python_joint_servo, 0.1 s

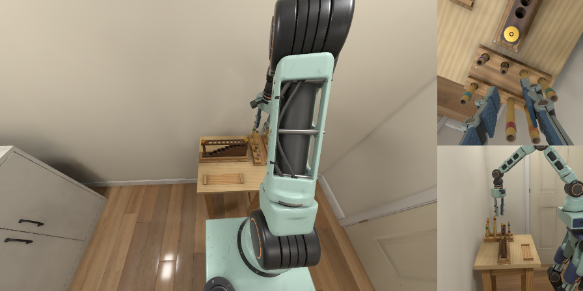R joints 0 32 -18 97 12 52 30, 528 -120 227, 1 -1 -100, 79 61 0, 34. Torso joints 411. Base. Camera -5 130 761, 62 -4 -78, -6 -100 0
arm.servo_j([-0.008, 0.561, -0.321, 1.696, 0.206, 0.911, 0.521])
arm.gripper.move(0.034)
torso.move(0.411)
base.move(0.000, 0.000, 0.000)

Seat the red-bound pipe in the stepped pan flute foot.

arm.servo_j([0.101, 0.571, -0.213, 1.663, 0.137, 0.912, 0.097])
